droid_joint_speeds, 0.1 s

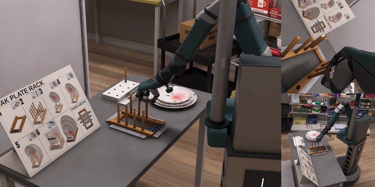R joints -71 20 132 -15 -14, 214 457 98, 18 7 -98, 14 99 10, 0, tips 17 35 106, 19 55 107, 6 45 63. Torso joints 599. Base. Camera -1357 308 939, 89 10 -45, 11 -99 0

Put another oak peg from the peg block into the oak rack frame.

[0.00, 0.00, 0.00, 0.00, 0.00, 1.00, -0.001, -0.032, 0.011, -0.004, 0.024, 0.005, 0.000, 0.000, 0.000, 0.000, 0.000, 0.000, 0.00]
